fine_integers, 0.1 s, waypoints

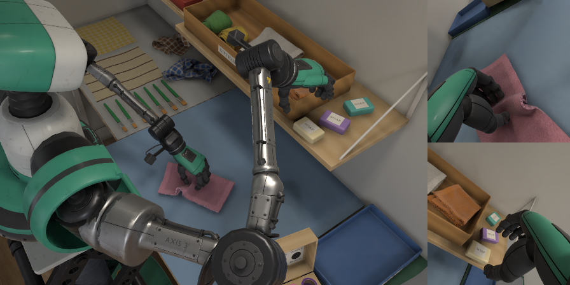R 500 -222 503, 21 -1 -98, 98 -1 21, 61, tips 15 9 124, 21 85 125, 4 85 125, -13 86 121, -28 88 109. L 363 21 24, -1 0 -100, -50 86 1, 25, tips 15 -27 124, 21 -67 125, 4 -67 125, -12 -67 121, -27 -69 110. Base. Camera -26 -653 1092, 38 55 -75, 83 -56 1
49953,-22239,50321,21156,20986,2175,6140,1470,868,12413,2119,8526,12539,380,8489,12548,-1257,8584,12124,-2759,8794,10915,36269,2100,2354,8153,-30225,-65,2515,1480,-2658,12443,2090,-6682,12535,371,-6664,12510,-1236,-6728,12141,-2730,-6899,10959,0,0,0

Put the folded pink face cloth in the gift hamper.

49946,-22177,50307,21064,21049,2208,6103,1480,921,12410,2051,8525,12538,353,8408,12554,-1250,8525,12126,-2758,8789,10917,36448,1983,2323,8222,-30315,34,3202,1480,-2258,12443,2090,-7082,12535,371,-7164,12510,-1236,-7228,12141,-2730,-7398,10959,4,-5,-1
